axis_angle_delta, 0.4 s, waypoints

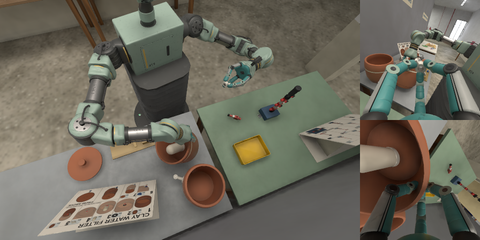R 497 -36 204, 4 46 -89, 8 88 46, 1, tips 0 -11 146, 3 6 142, -3 6 143. L 412 187 405, 16 -99 1, -71 -11 70, 19, tips 0 17 146, 12 -8 147, -19 -11 145. Base. Camera 680 -217 1008, -33 21 -92, 48 88 3

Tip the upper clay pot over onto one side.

right position: -0.6 -7.3 2.1; rotation: 1.00 -0.08 0.00 19.7; gripper: 3.3; thumb: 0.0 3.2 -2.5; index: -2.4 -1.9 -2.6; middle: 2.7 -2.0 -3.0
left position: 0.0 -0.1 0.0; gripper: 0.4; thumb: 0.0 -0.9 -0.3; index: -1.1 0.7 -0.6; middle: 1.0 0.6 -0.5
base: 0.0 0.0 0.0
